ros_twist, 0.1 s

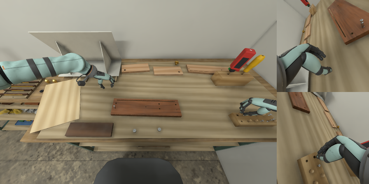R 361 -483 81, 0 0 -100, 87 50 0, 0, tips 13 32 104, 17 43 104, 3 45 105. L 543 181 54, 2 4 -100, -35 94 4, 34, tips 13 -16 105, 18 -62 105, 4 -63 105. Base. Head 0 42. Camera 164 -2 481, 62 0 -79, 0 -100 0

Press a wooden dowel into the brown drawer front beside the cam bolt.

right_twist: {linear: {x: 0.043, y: 0.078, z: 0.063}, angular: {x: 0.34, y: 0.11, z: -0.21}}
right_gripper: {position: 0.000}
right_thumb: {thumb_x: 0.000, thumb_y: 0.000, thumb_z: 0.000}
right_index: {index_x: 0.000, index_y: 0.000, index_z: 0.000}
right_middle: {middle_x: 0.000, middle_y: 0.000, middle_z: 0.000}
left_twist: {linear: {x: -0.100, y: 0.054, z: 0.006}, angular: {x: 0.04, y: -0.23, z: 0.15}}
left_gripper: {position: 0.034}
left_thumb: {thumb_x: 0.000, thumb_y: 0.000, thumb_z: 0.000}
left_index: {index_x: 0.000, index_y: 0.000, index_z: 0.000}
left_middle: {middle_x: 0.000, middle_y: 0.000, middle_z: 0.000}
cmd_vel: {linear: {x: 0.000, y: 0.000}, angular: {z: 0.00}}
head: {pan: 0.00, tilt: 0.00}
